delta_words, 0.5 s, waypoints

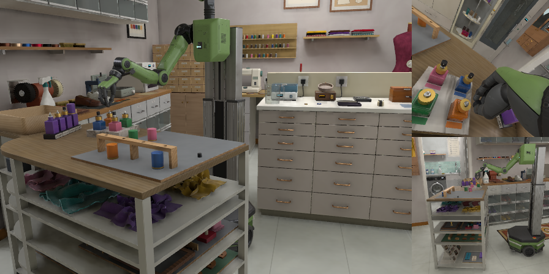R -491 239 1733, -5 100 -4, -61 -6 -79, 6, tips 14 36 124, 25 57 126, 6 57 125, -10 37 62. Base. Camera 1260, 0 24 97, 100 2 0

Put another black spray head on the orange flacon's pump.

R right 2 down 1 near 3 tipaway 0 close 6t503519493i497487495m499492496r500500500 B500500500
